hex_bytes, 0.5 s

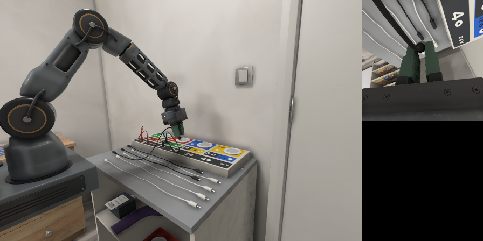R -16 189 712, 22 97 -11, 83 -13 55, 12. Base. Camera 1140, -1 18 98, 100 3 0

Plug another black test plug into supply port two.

AAF94D7A8875C3598BFFF800800800
